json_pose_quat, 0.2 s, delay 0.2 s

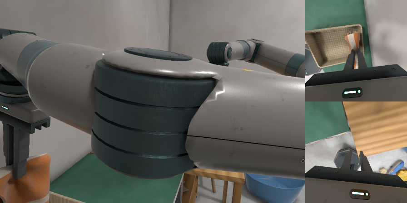R 434 -302 972, 0 0 -100, -41 -91 0, 28. L 831 217 986, 19 -2 -98, 98 -9 19, 12. Base. Camera 423 562 1254, 27 -93 -24, -96 -29 1
{"right": {"position": [0.434, -0.302, 0.972], "rotation": [0.000, 0.977, -0.212, -0.002], "gripper": 0.028}, "left": {"position": [0.831, 0.217, 0.986], "rotation": [0.070, 0.735, 0.671, 0.065], "gripper": 0.012}, "base": [0.000, 0.000, 0.000]}

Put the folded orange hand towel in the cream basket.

{"left": {"position": [0.815, 0.218, 0.935], "rotation": [0.077, 0.735, 0.670, 0.071], "gripper": 0.007}}
